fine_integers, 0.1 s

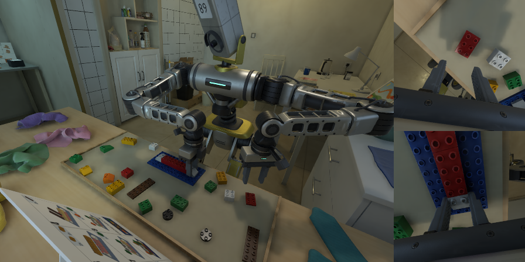R 354 39 33, 0 0 -100, -100 0 0, 30. L 315 255 70, 0 0 -100, 60 -80 0, 45. Base. Camera 802 303 493, -76 -43 -49, -51 86 5
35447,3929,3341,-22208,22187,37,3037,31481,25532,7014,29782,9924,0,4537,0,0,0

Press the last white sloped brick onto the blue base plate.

35449,3926,2344,-22207,22204,46,0,31550,25545,6970,29784,9921,-23,4537,-2,5,-1
